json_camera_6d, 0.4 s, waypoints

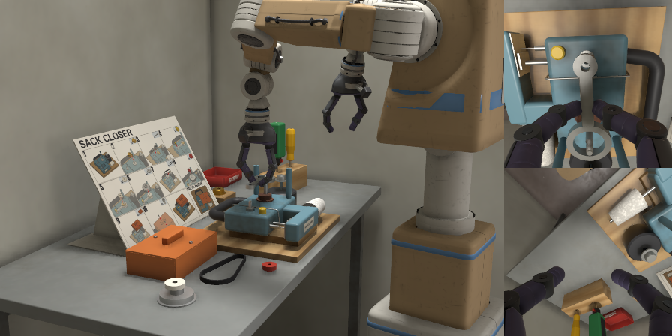R 237 -109 1641, -10 89 45, -92 9 -37, 49, tips 0 -33 146, 0 32 147. L 14 32 1533, 0 97 23, -91 -9 40, 6, tips 0 11 145, 0 -12 146. Base. Camera 512, 0 -97 -23
{"right": {"position": [0.237, -0.109, 1.641], "rotation": [0.368, 0.451, -0.813, -0.925, 0.086, -0.371], "gripper": 0.049, "thumb": [0.000, -0.033, 0.146], "index": [0.000, 0.032, 0.147]}, "left": {"position": [0.014, 0.032, 1.533], "rotation": [-0.407, 0.216, -0.888, -0.913, -0.091, 0.397], "gripper": 0.006, "thumb": [0.000, 0.011, 0.145], "index": [0.000, -0.012, 0.146]}, "base": [0.000, 0.000, 0.000]}

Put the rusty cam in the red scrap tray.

{"right": {"position": [0.235, -0.105, 1.626], "rotation": [0.420, 0.446, -0.790, -0.902, 0.105, -0.419], "gripper": 0.049, "thumb": [0.000, -0.033, 0.146], "index": [0.000, 0.032, 0.146]}, "left": {"position": [0.013, -0.075, 1.507], "rotation": [-0.407, 0.213, -0.888, -0.913, -0.088, 0.398], "gripper": 0.000, "thumb": [0.000, -0.019, 0.126], "index": [0.000, 0.032, 0.114]}, "base": [0.000, 0.000, 0.000]}
